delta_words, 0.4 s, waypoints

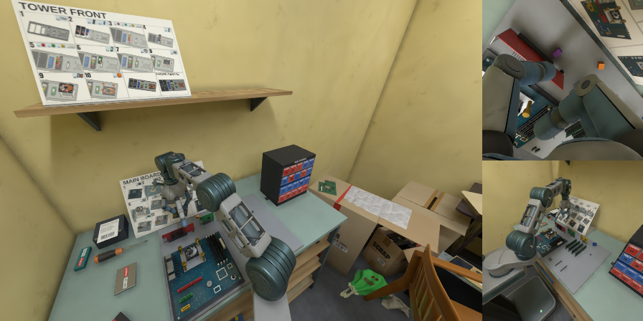R -302 583 572, 0 100 -1, 86 0 51, 29, tips 0 -24 157, -24 0 107, 0 24 157, -127 0 136. Base. Camera 739, 0 48 88, 100 0 0

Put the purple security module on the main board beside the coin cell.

R down 91 tipaway 0 open 1t500500500i501500492m500501501r500500500 B500500500
